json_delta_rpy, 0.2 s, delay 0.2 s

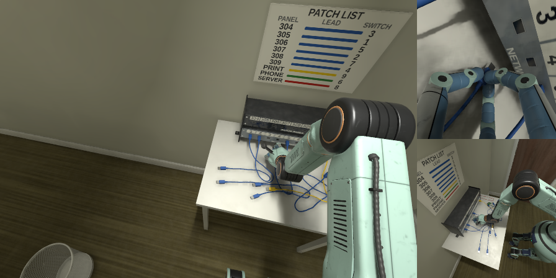R 607 14 24, 78 2 -63, 33 -86 39, 6, tips 0 -13 145, 5 2 141, -10 10 145. Base. Camera 48 226 758, 61 13 -79, 21 -98 0

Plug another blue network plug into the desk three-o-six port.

{"arm": {"position": {"x": -16.8, "y": 5.0, "z": 37.4}, "rotation": {"roll": -0.1, "pitch": 2.4, "yaw": -0.6}, "grip": 0.00, "thumb": {"thumb_x": 0.0, "thumb_y": 2.3, "thumb_z": -0.7}, "index": {"index_x": -2.0, "index_y": -1.1, "index_z": -1.2}, "middle": {"middle_x": 2.8, "middle_y": -0.9, "middle_z": -2.0}}}
